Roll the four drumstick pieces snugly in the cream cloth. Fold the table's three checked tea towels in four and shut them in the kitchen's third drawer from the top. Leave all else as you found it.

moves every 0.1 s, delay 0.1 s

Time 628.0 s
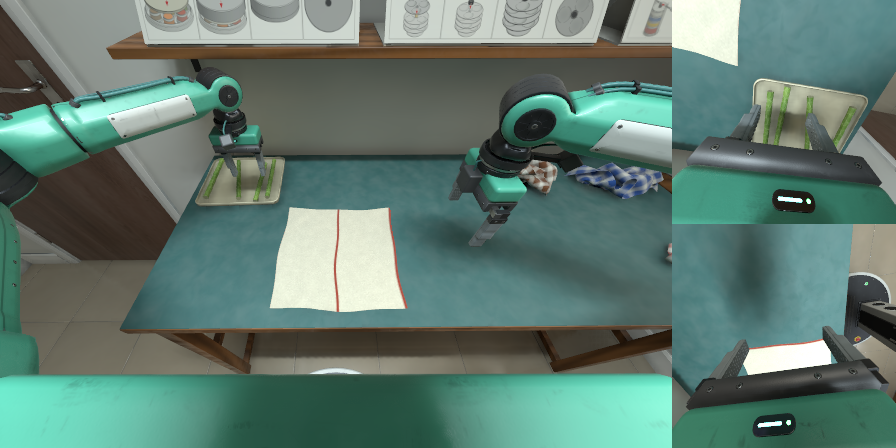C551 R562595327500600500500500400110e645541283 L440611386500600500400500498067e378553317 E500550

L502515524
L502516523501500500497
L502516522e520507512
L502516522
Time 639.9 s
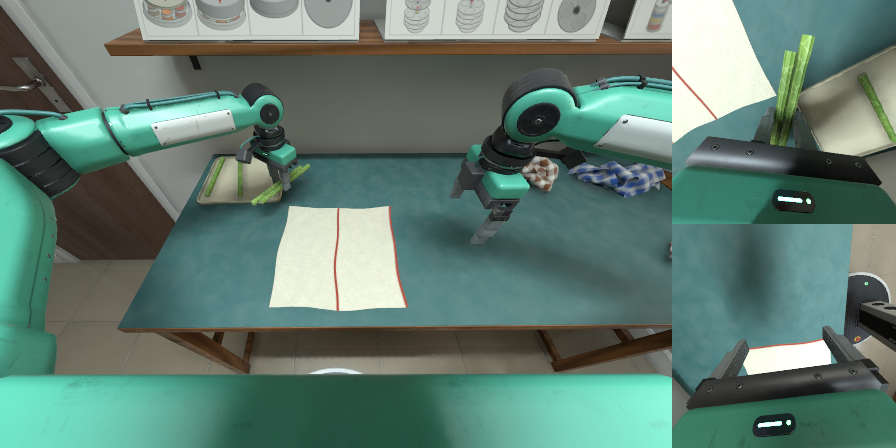C551 R562593327500600500500500400110e644541283 L465615372500600500426500568028e385553322 E500550

L523503478500517500500
L523503478500517500500
L522503477500517500500e511499506
L522502477500517500500
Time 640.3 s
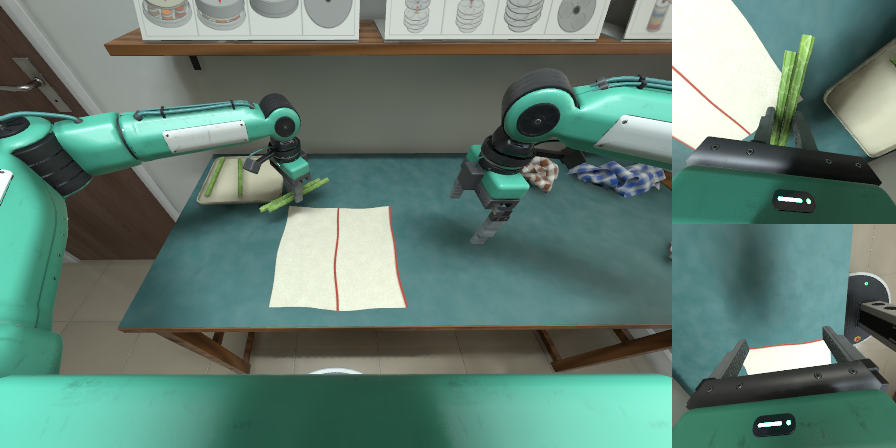C551 R562594327500600500500500400110e644541283 L473617364500600500443500582028e389554323 E500550

L523502477500516500500
L523503478500516500500
L523503478500517500500
L522502478500517500500
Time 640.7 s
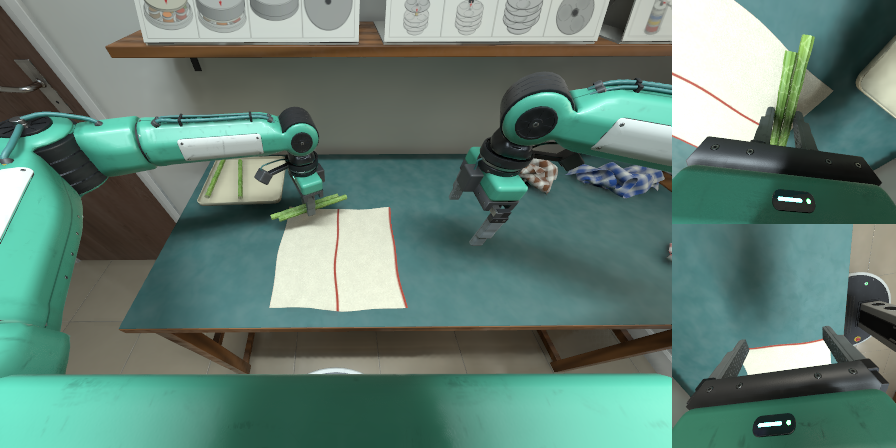C551 R562594327500600500500500400110e644541283 L483619354500600500465500594028e394555326 E500550

L522502477500517500500
L522502477500517500500
L522504478500516500500
L518509481500512499500
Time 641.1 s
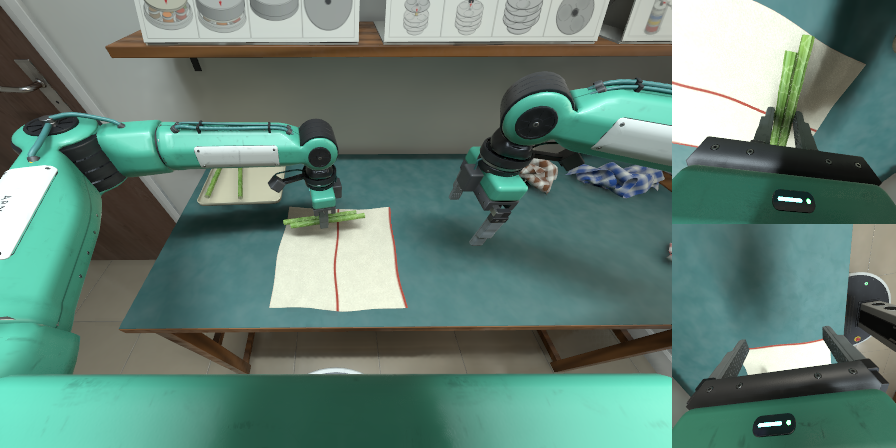C551 R562594327500600500500500400110e644541283 L492620345500600500489500599028e401556329 E500550

L513515484500508499500e511507504
L510518486500506500500e510508504
L509517487500506500500e510507504
L505510491e507506502
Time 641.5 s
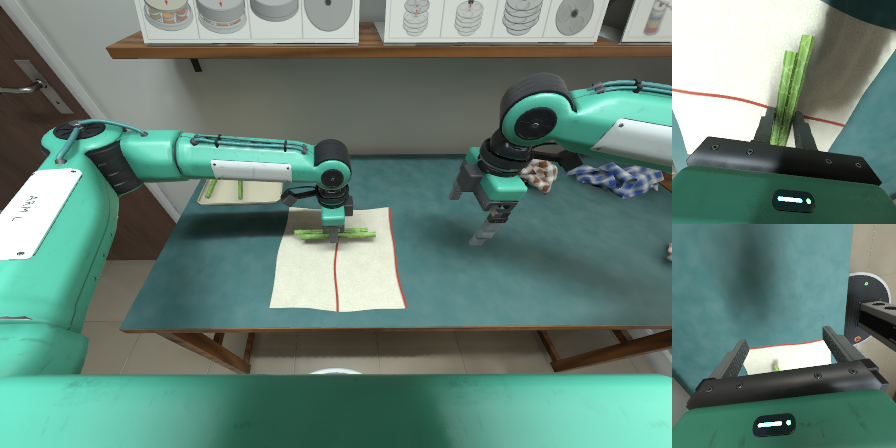C551 R562594327500600500500500400110e644541283 L497627339500600500499500600028e405559330 E500550

L501503496
hold
hold
hold
hold
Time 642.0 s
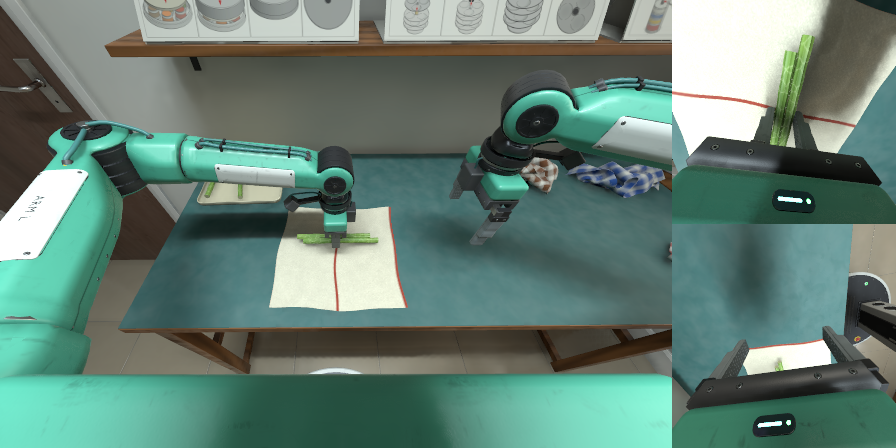C551 R562594327500600500500500400110e644541283 L498628338500600500500500600028e406559330 E500550

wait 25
L499501499
L499503499
L499505499
L499505500
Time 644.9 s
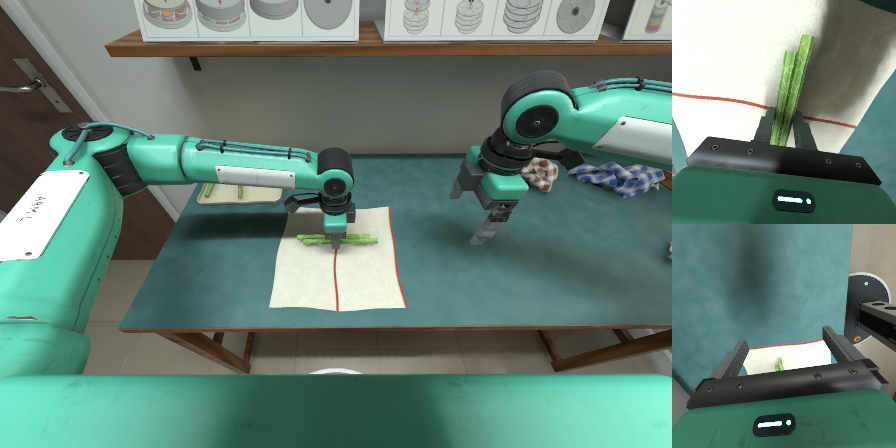C551 R562594327500600500500500400110e644541283 L498629338500600500500500600028e406560330 E500550

L500505500
L500504499
hold
L499500499
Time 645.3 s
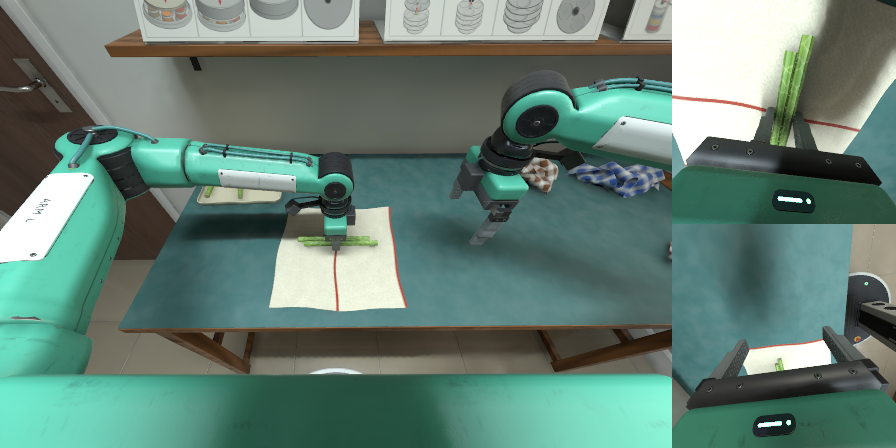C551 R562594327500600500500500400110e644541283 L498631338500600500500500600028e406561331 E500550

hold
hold
L499499499500500500510
L499499499500500500507
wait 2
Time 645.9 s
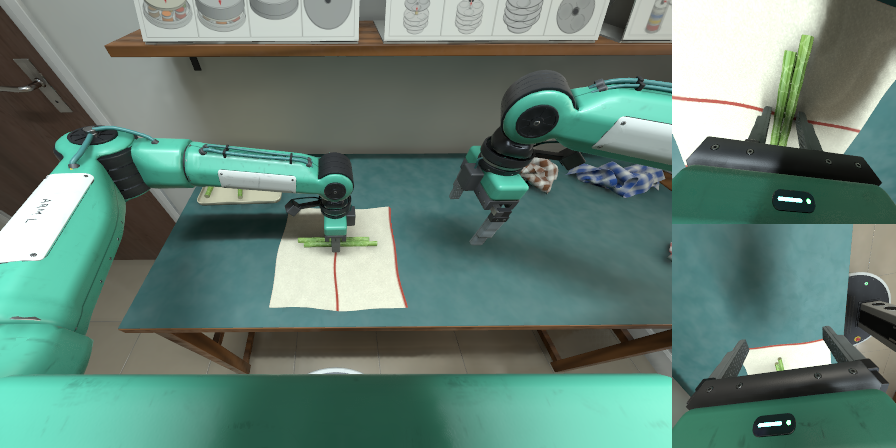C551 R562594327500600500500500400110e644541283 L498631338500600500500500600035e406561331 E500550

hold
hold
L499491499
L498483499
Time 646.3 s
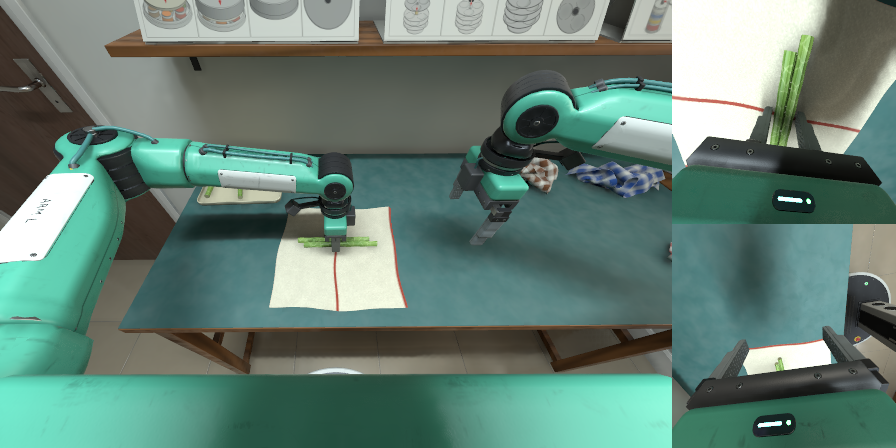C551 R562594327500600500500500400110e644541283 L498630338500600500500500600035e406561330 E500550

L498479500
L495480501500499500500
L483483509500493500500
L468486518500486500497
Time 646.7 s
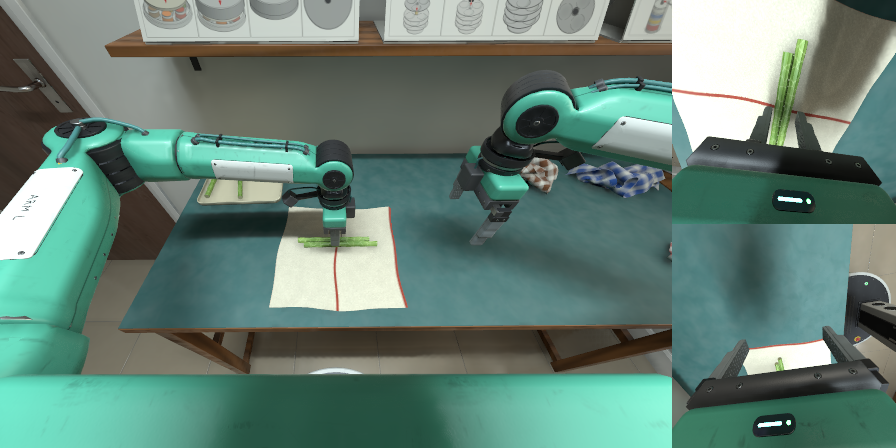C551 R562594327500600500500500400110e644541283 L496623339500600500499500600035e403557330 E500550

L460488523500483500500e467493487
L459488523500482500500e471492487
L460488523500482500500e472492486
L461488523500482500500
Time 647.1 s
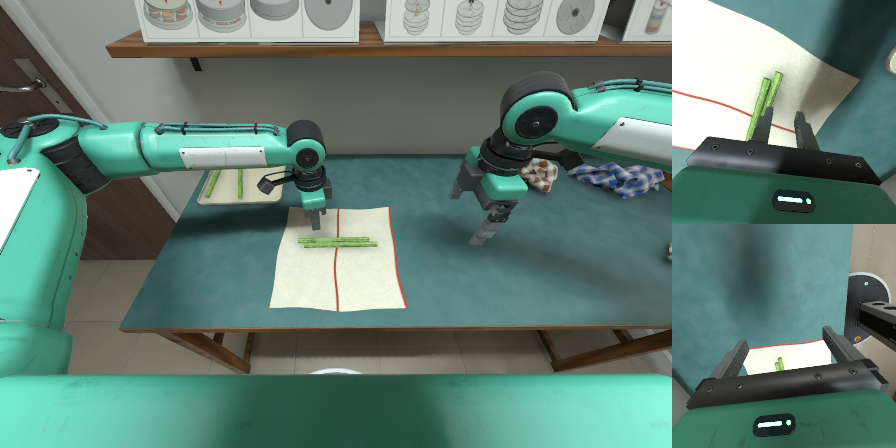C551 R562594327500600500500500400110e644541283 L481619349501600499474501597032e389554324 E500550

L461488523500482500500
L461488523500482500497
R499499499 L460493522500483500500
L461497522500483500500
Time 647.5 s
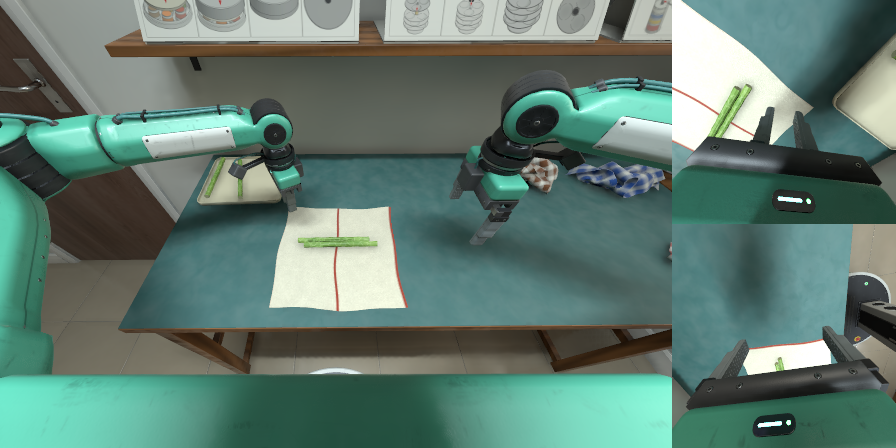C551 R562594327500600500500500400110e644541283 L465614359501600499450501586029e379553318 E500550

L462499522501483500500
L463499522501482500500e488498491
L462499522500482500500
L462499523500482500497
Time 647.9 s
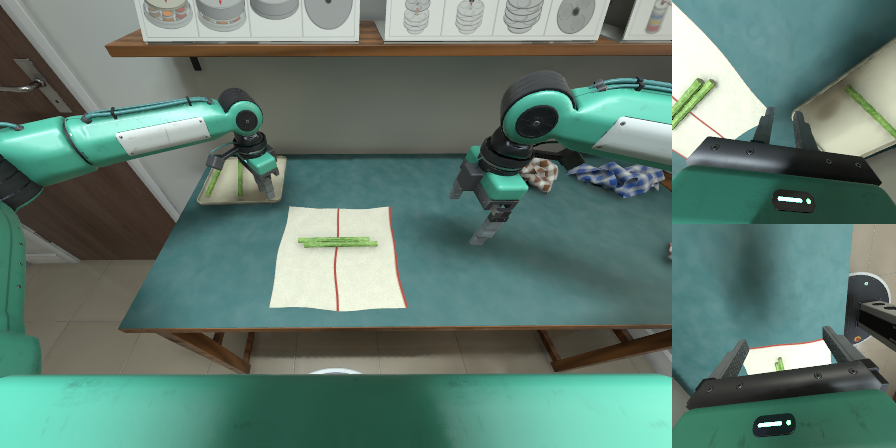C551 R562594327500600500500500400110e644541283 L449614369501600500429501571029e373553313 E500550

L462500522500483501500
L463499522500483501497
L463499522500483500500
L462499522501482500500e497500498
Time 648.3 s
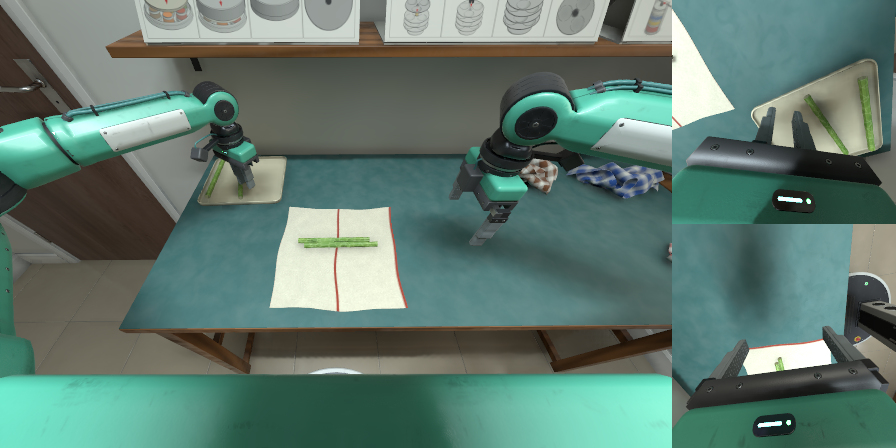C551 R562594327500600500500500400110e644541283 L433614379500600499414501550025e369554310 E500550

L462499522501482500500e497499497
L462499522501483500500
L463499522500483500497
L465499522500483500497
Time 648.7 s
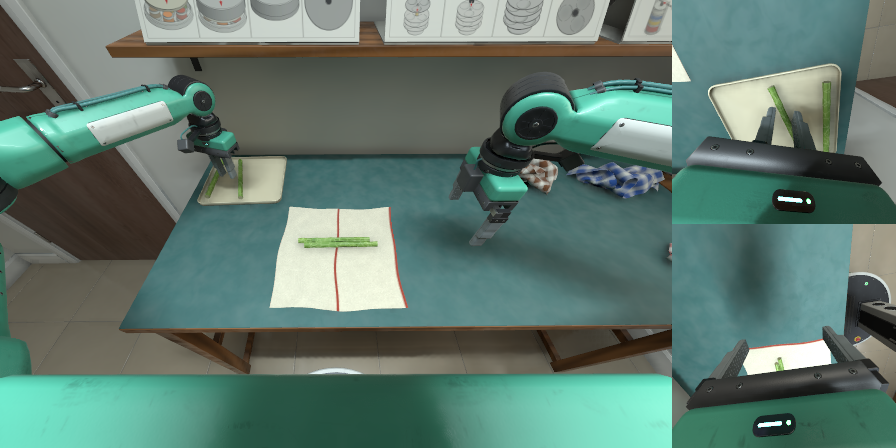C551 R562594327500600500500500400110e645541283 L417614389501600500404501527022e368554309 E500550

L472505519500486500500
L480510515500491501500
L485513514501493501500
L486513514501493500500
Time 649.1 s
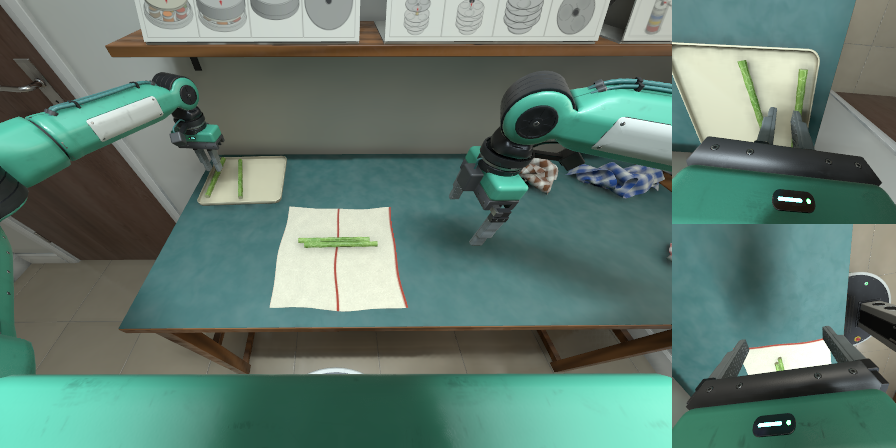C551 R562594327500600500500500400110e645541283 L406617397500600500400500509022e371556311 E500550

L486513513501492500500e510505509
L486511512500493500500e511504509
L491506508
hold
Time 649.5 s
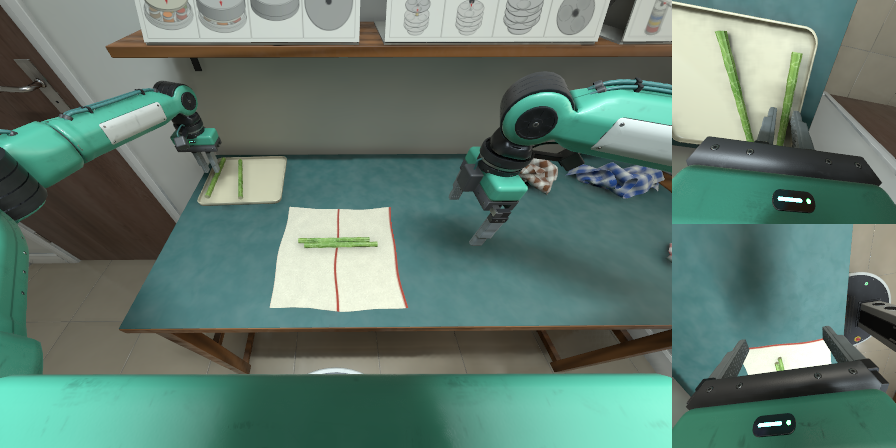C551 R562594327500600500500500400110e645541283 L401622403501600500400501498022e374558314 E500550

hold
hold
hold
hold
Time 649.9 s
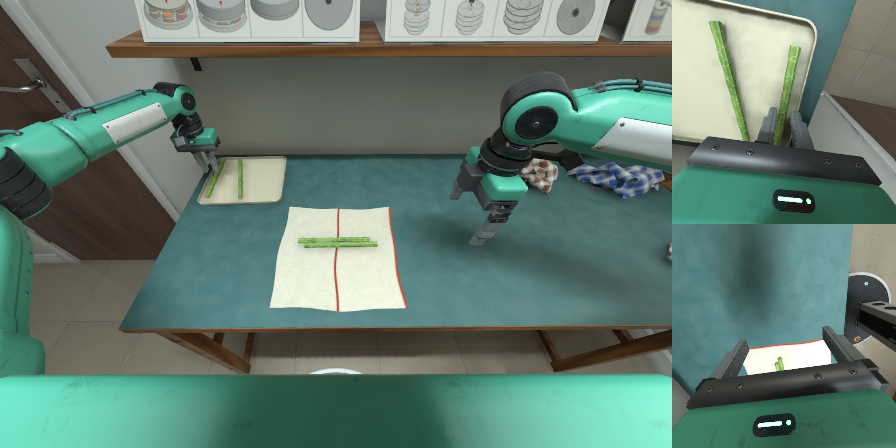C551 R562594327500600500500500400110e645541283 L400622404501600500400501499022e374558314 E500550

L500505499
L500510499
L500513499500499500500
L500512499
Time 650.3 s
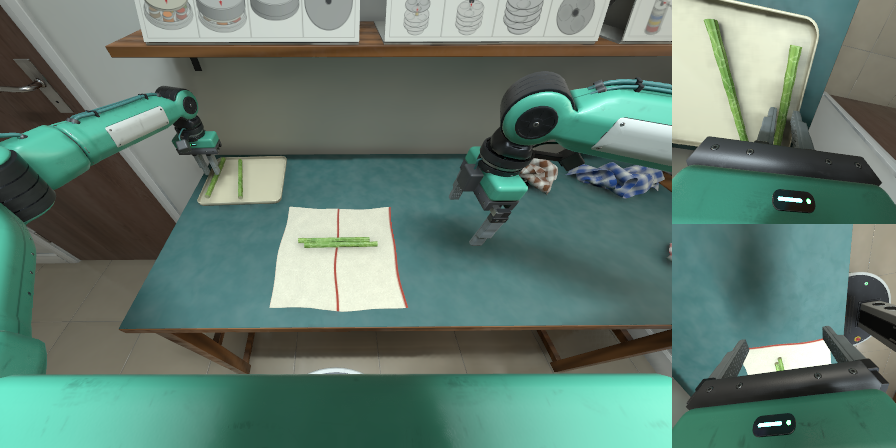C551 R562594327500600500500500400110e645541283 L400626404501600500400501498022e374560314 E500550

L500509499
L500506499
L500505499
L500505499
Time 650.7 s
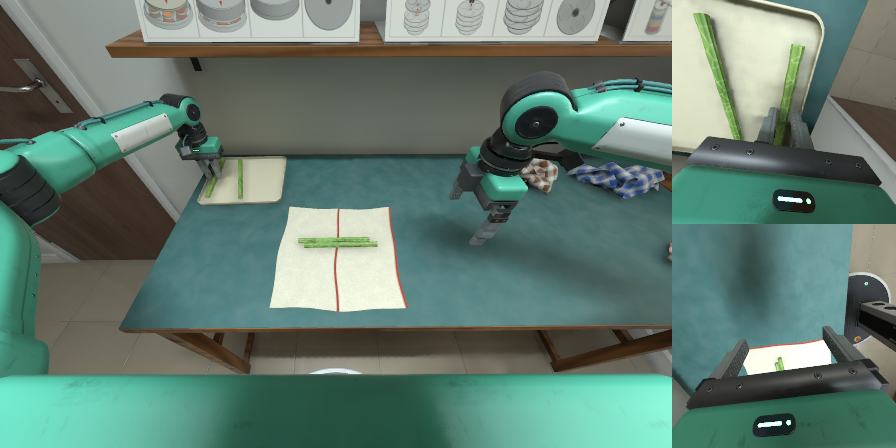C551 R562594327500600500500500400110e645541283 L400630404501600500400501498022e374562314 E500550

L500503499
hold
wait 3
L500499499500500500496
hold
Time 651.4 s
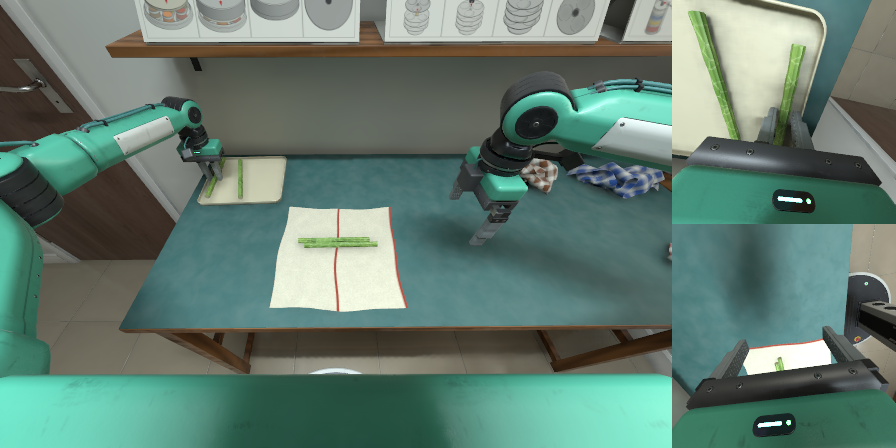C551 R562594327500600500500500400110e645541283 L400631404501600500400501498020e374562314 E500550

L500499499500500500496
hold
L500499499501500500496
hold
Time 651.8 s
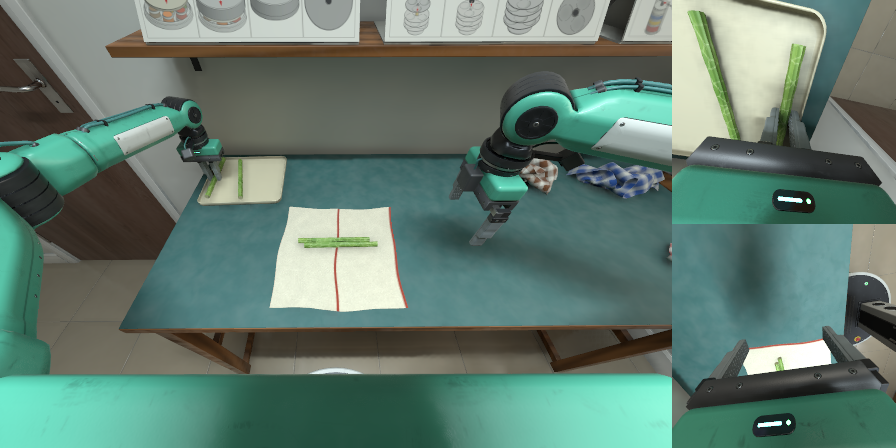C551 R562594327500600500500500400110e645541283 L400631404501600500400501498016e374562314 E500550

hold
L500499499500500500506
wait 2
L501491498500501500500
L501483497
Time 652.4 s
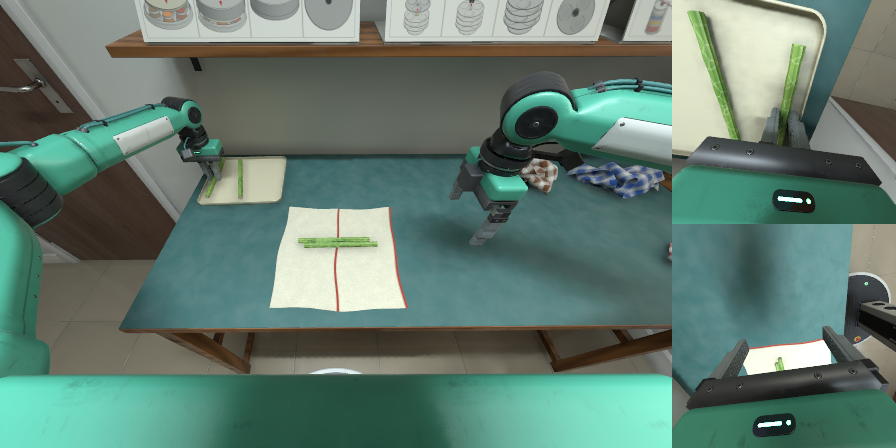C551 R562594327500600500500500400110e645541283 L401630403501600500400501498015e374562314 E500550

L501478496500502500500
L504479495500503500500e499490500
L515483488499508500500e499491499
L528488480497513500500e500493500
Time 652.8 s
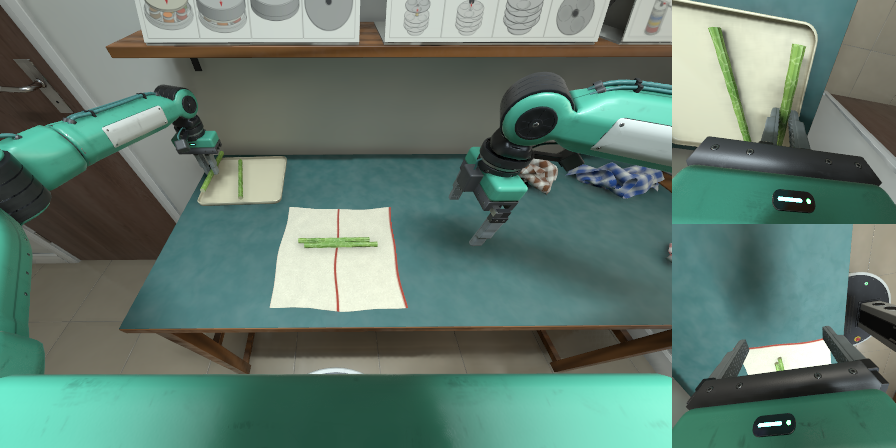C551 R562594327500600500500500400110e645541283 L403622401501600500400501504015e372558313 E500550

L534492475496516499500e500495500
L535490475496516498500
L534491474496517498500
L535491475496517499500
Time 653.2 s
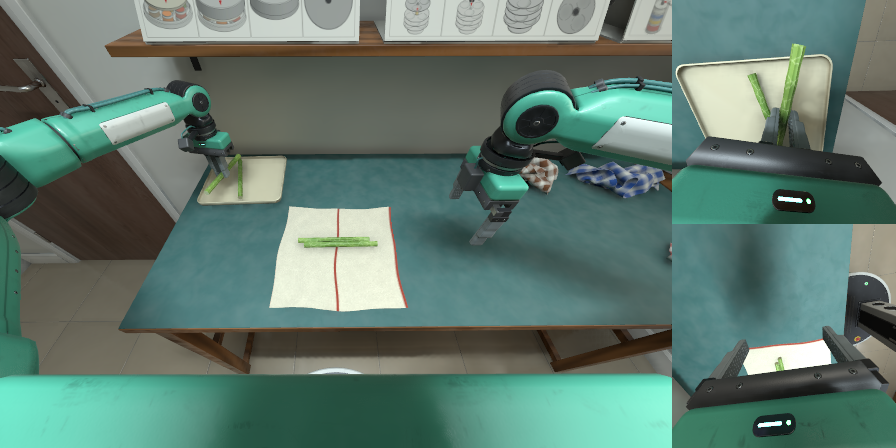C551 R562594327500600500500500400110e645541283 L417618391502600494404503528015e371556312 E500550

L535491475496516499500
L536491475496516499500
L535491475496517499500
L535492475496517498500e510497508
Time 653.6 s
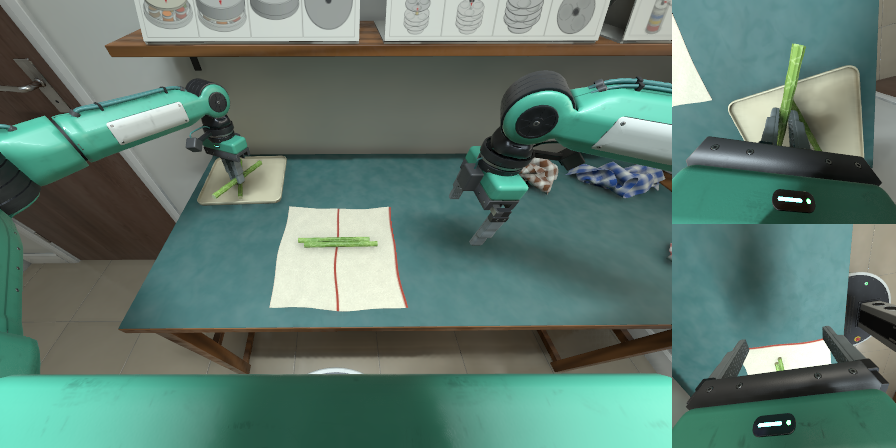C551 R562594327500600500500500400110e644541283 L434614379500599488415507553015e373555314 E500550

L535495477496516497500e512497509
L536499480495516496500
L536502481495516495500
L536501482495516495500
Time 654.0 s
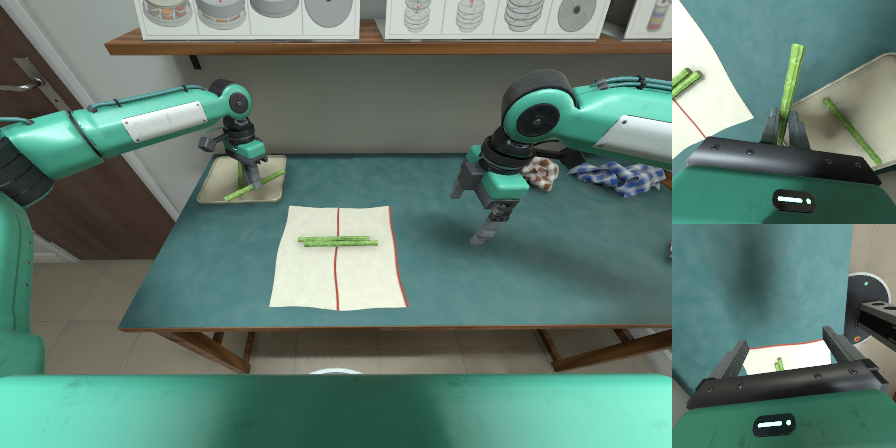C551 R562593327500600500500500400110e644540283 L447613372502598481428514568015e378554317 E500550

L536502481495516495500
L537502481495516495500e519505512
L537502481495516495500e520504512
L536502481495517495500e523507513
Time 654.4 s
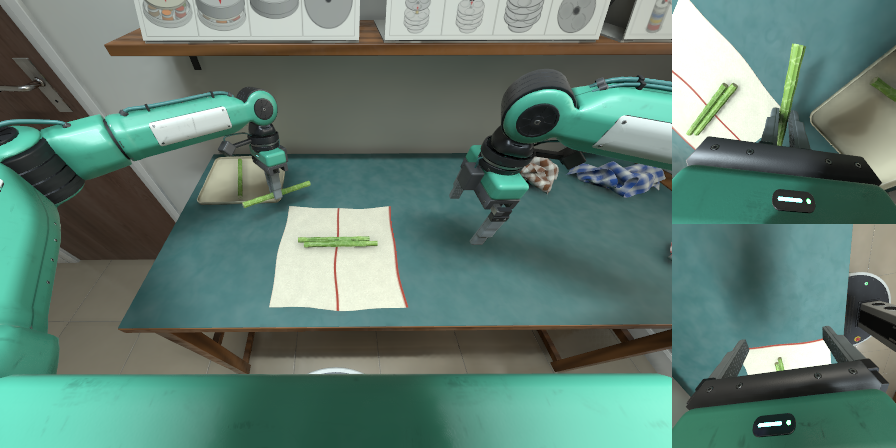C551 R562594327500600500500500400110e644541283 L462616364504596473448524582015e386557322 E500550

L536502481495517495500e524508513
L536502481495516495500e526507513
L536501481495516495500
L535502481495516496500
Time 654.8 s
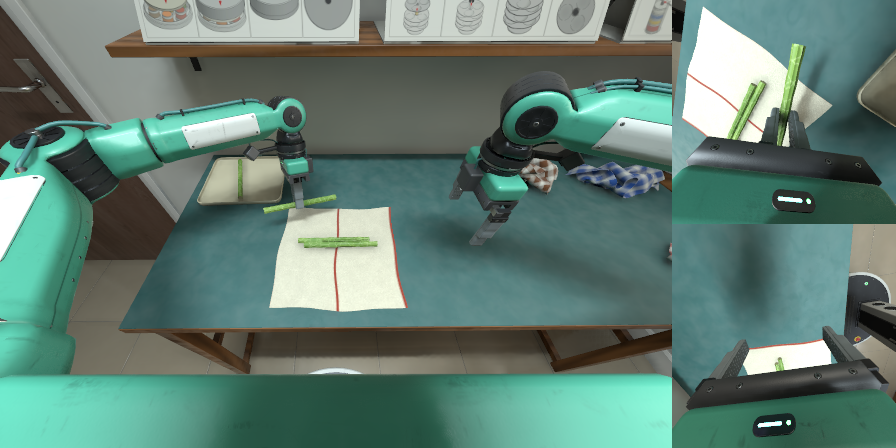C551 R562594327500600500500500400110e644541283 L478616356503594465471534589015e396560327 E500550

L536502481495516495500
L534503482495515495500
L525506485496511496500
L515509488498506498500
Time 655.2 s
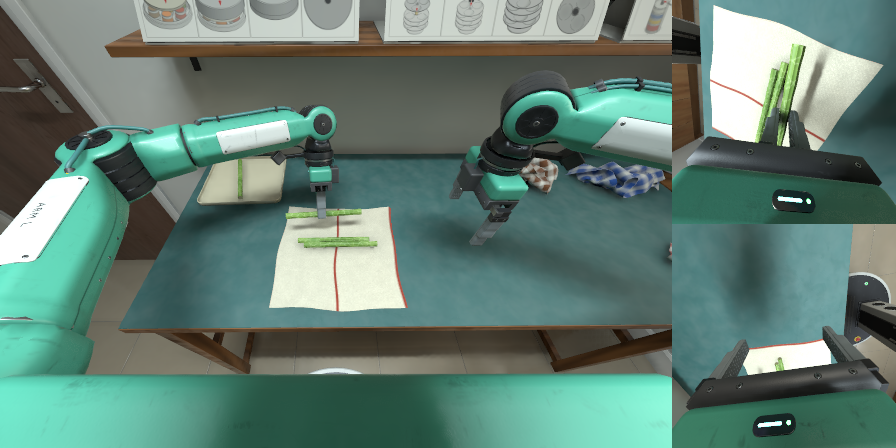C551 R562594327500600500500500400110e644541283 L491618349500591458492542591015e407564331 E500550

L510511490498503498500
L509512491498503498500e509507502
L510512491498504498500
L510511491498504498500
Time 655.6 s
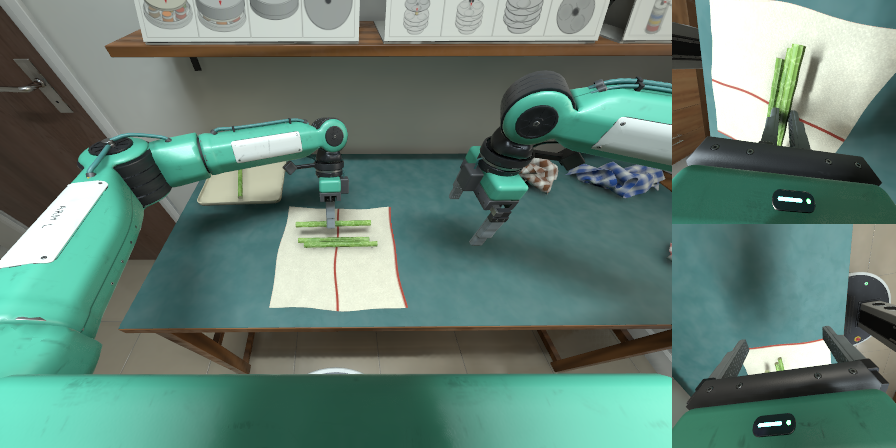C551 R562594327500600500500500400110e644541283 L496623345500590455498545589015e411567331 E500550

L506507494
hold
hold
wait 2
L499501499
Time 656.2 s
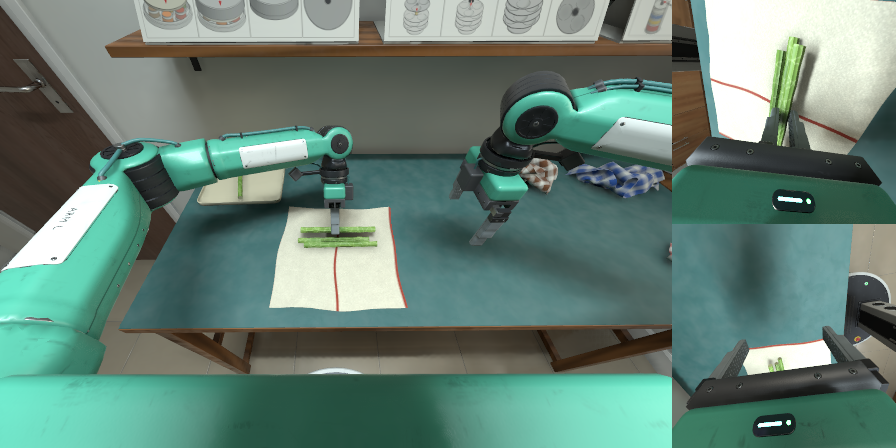C551 R562594327500600500500500400110e644541283 L498625344500589454500546589015e412569332 E500550

L499504499
L499505499
L499505499
L499505499
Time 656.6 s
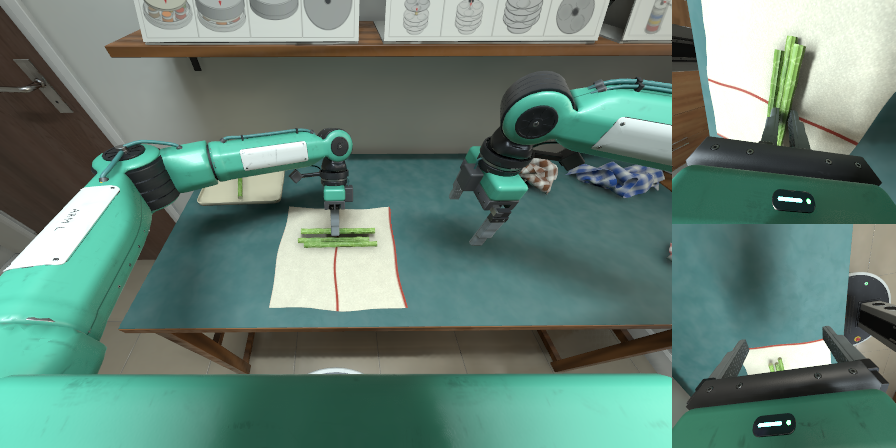C551 R562594327500600500500500400110e644541283 L498627344500589454500546589015e412570331 E500550

L499505498
hold
L499501499500499500500
hold
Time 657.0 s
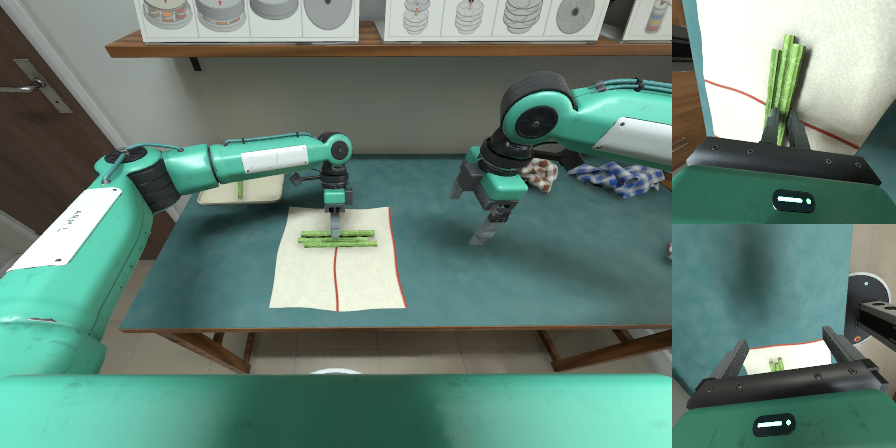C551 R562594327500600500500500400110e644541283 L498629343500589454500546589015e412571331 E500550

L499499499500500500500
L499499499500500500510
L499499499500500500506
hold
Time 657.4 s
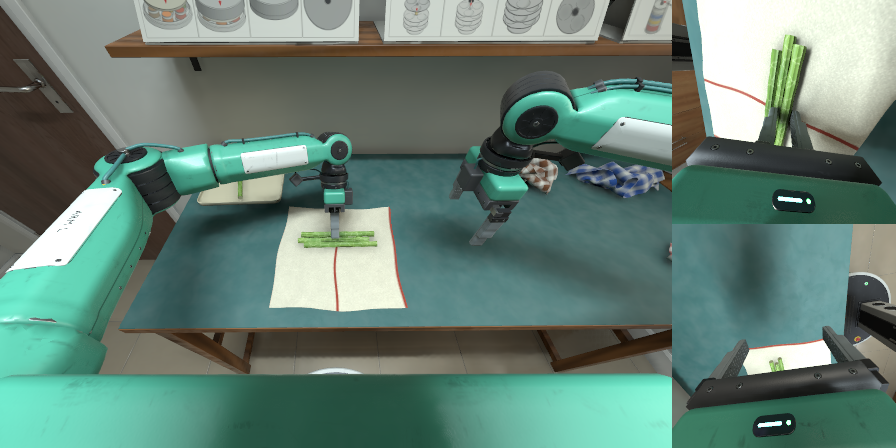C551 R562594327500600500500500400110e644541283 L498629343500589454500546589021e412571331 E500550

hold
hold
hold
L500498500
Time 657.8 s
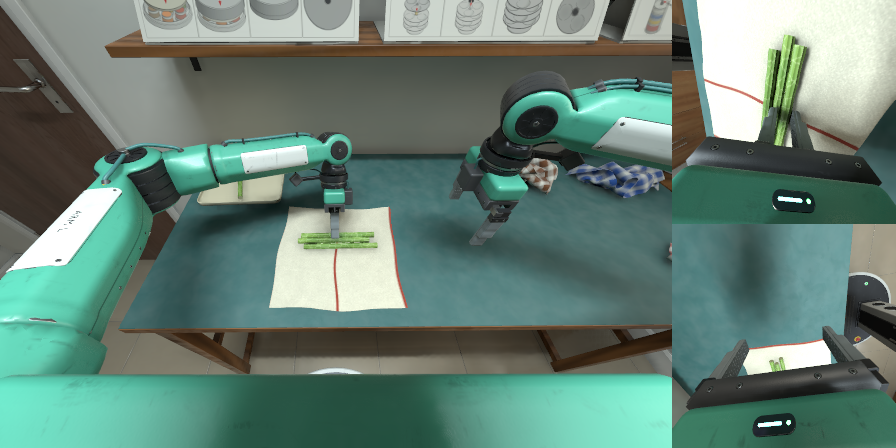C551 R562594327500600500500500400110e644541283 L497629343500589454500546589021e412571331 E500550

L499493502
L499488504
L498485505
L497485506501500500503
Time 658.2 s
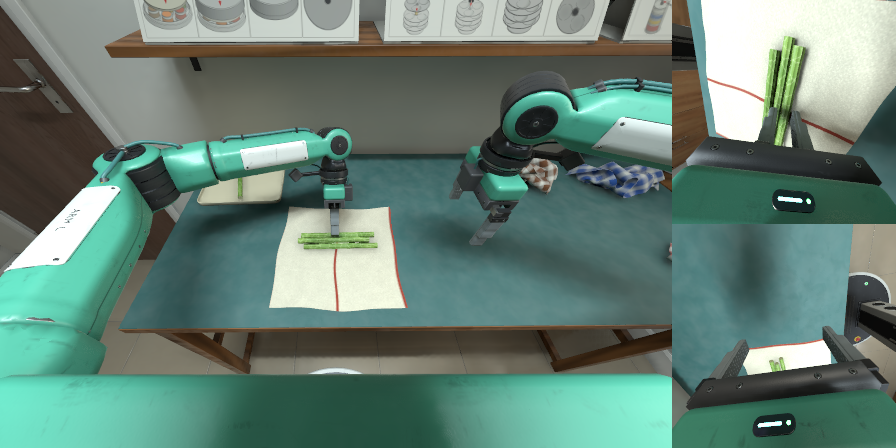C551 R562594327500600500500500400110e644541283 L497625345500589454500546589021e412569332 E500550

L488487509503494502500
L478489512505488504500e481485496
L473490513506485505500e476484494
L473489513507484505503
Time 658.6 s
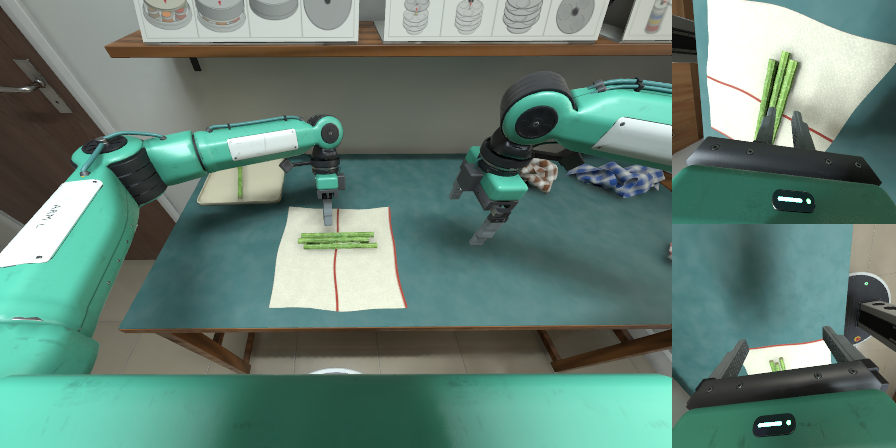C551 R562594327500600500500500400110e644540283 L489620351502592461482539590027e406563330 E500550

L473490513507484506500
L473490514507484506500
L473491513507484506500
L472490513507485505503
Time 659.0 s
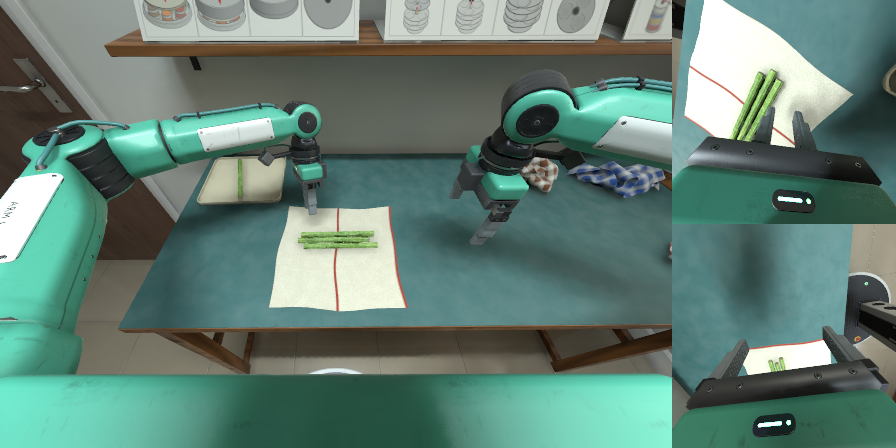C551 R562594327500600500500500400110e644541283 L479617356502596471461528588027e396559327 E500550

L473490513507485505500
L473491514506484505500
L473494515505484504500e488491494
L473497517504483503500
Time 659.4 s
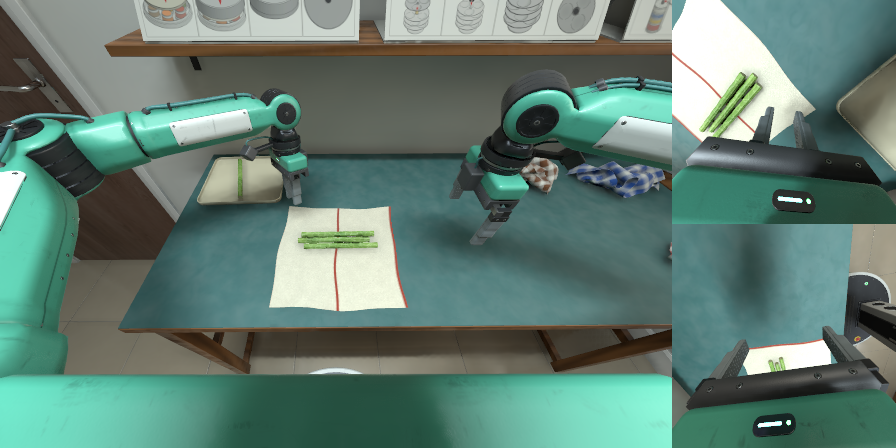C551 R562594327500600500500500400110e644541283 L468614363501598480440517578030e389555324 E500550

L474498518503483502500
L474499518503483502500
L474499519504483502500
L474499518504483502503
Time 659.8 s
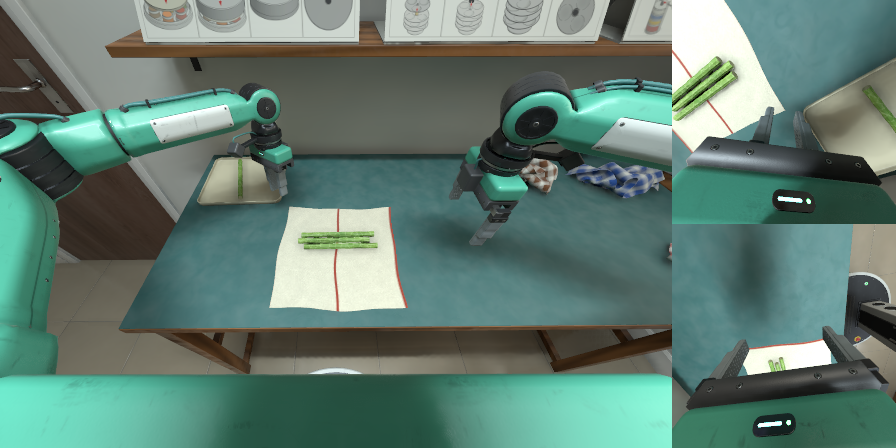C551 R562594327500600500500500400110e644541283 L457614371503599485422511561030e383554320 E500550

L474499518503483502500
L475499518503483502500
L475499518503483501500e493497495
L475499517504483501500
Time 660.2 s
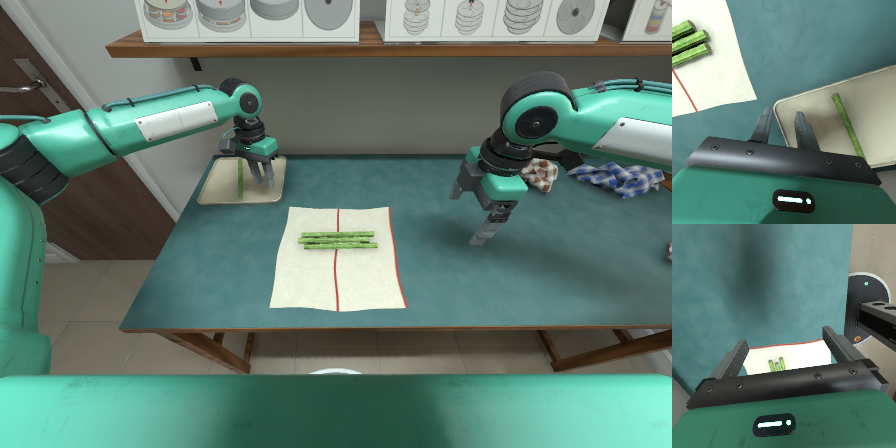C551 R562594327500600500500500400110e644541283 L447614379503599490409507540033e380554318 E500550

L474499517504483502500
L474500518503483502500
L474499518503483502500
L475499518504483502500
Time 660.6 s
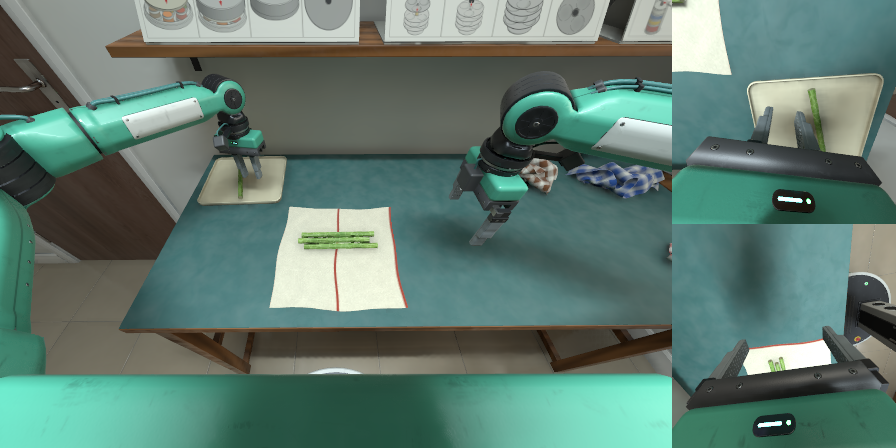C551 R562594327500600500500500400110e644541283 L436614387502600495401503516033e377553316 E500550

L474499518504483502500
L475500517503484502500e501499501
L480505515502487501500e503500502
L487510514501490500500
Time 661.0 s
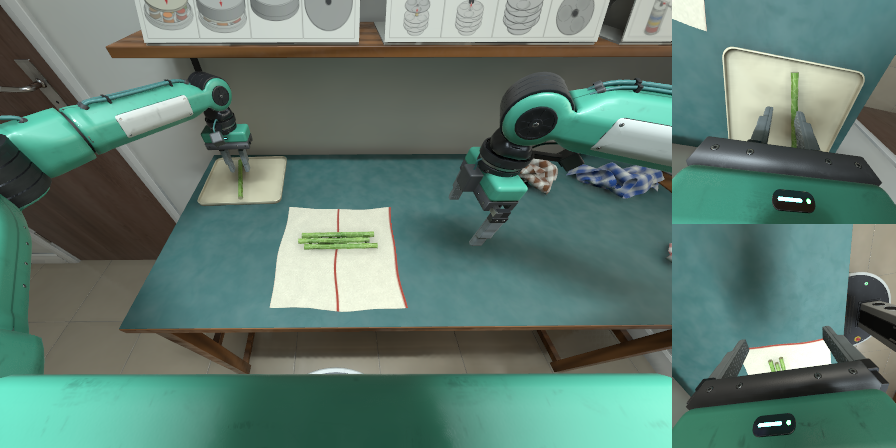C551 R562594327500600500500500400110e645541283 L427615395501600500400501493033e377553316 E500550

L489514513500491500500
L490513513500492500500
L490515512501492500500
L490513512501493500500
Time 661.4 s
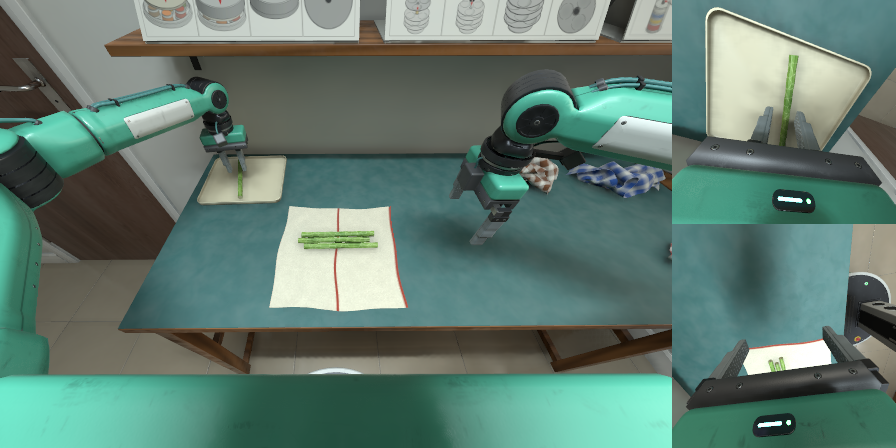C551 R562594327500600500500500400110e644541283 L422621401501600500402501481033e379556318 E500550

L493507507500495501500
L498502502
hold
hold
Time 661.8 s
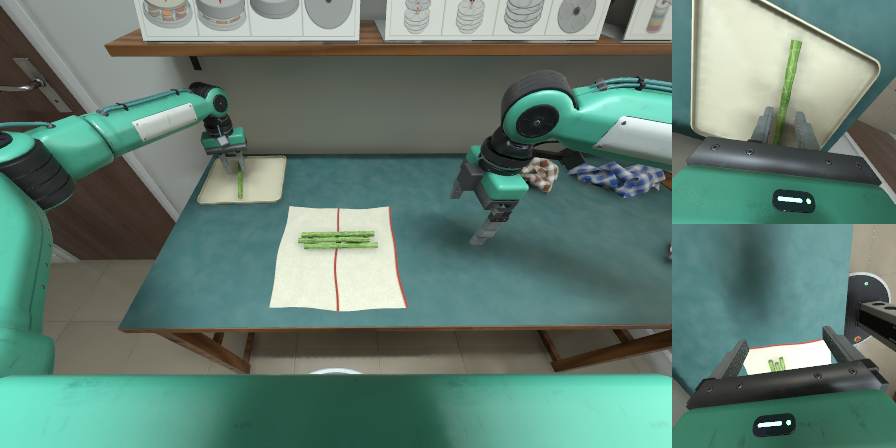C551 R562594327500600500500500400110e644541283 L421623403500600500403500477033e381557319 E500550

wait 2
L500504499
L500508499
L501511499
L501510499
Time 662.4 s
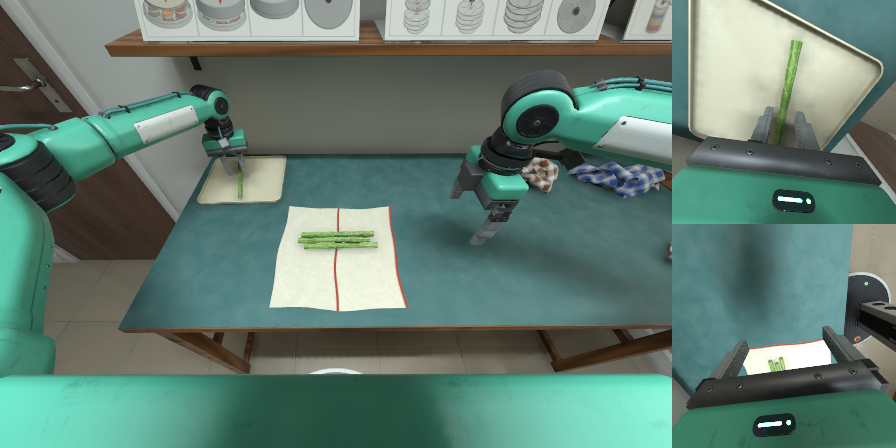C551 R562594327500600500500500400110e644541283 L421626403500600500403500477033e381559319 E500550

L500509499
L500507499
L500505499
L500504499
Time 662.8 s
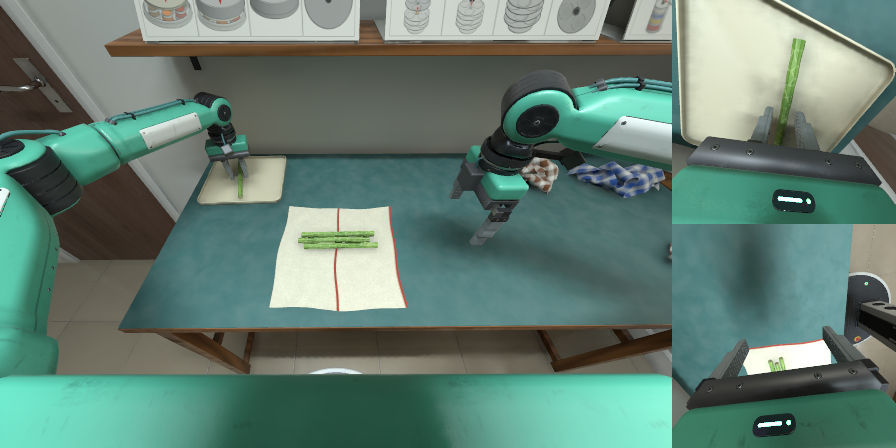C551 R562594327500600500500500400110e644541283 L421629403500600500403500477033e381561319 E500550

L499503499
hold
L500499499
hold
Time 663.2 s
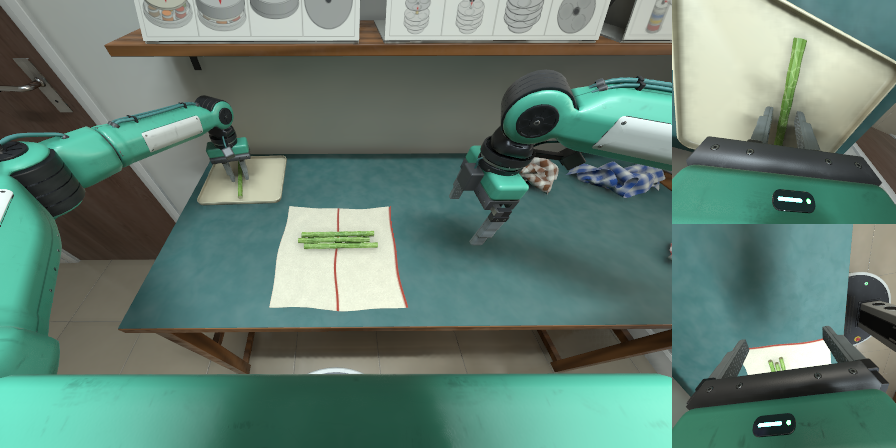C551 R562594327500600500500500400110e644541283 L421630403500600500403500477033e381561319 E500550

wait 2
L500499499500500499496
hold
L499499499501500500496
hold
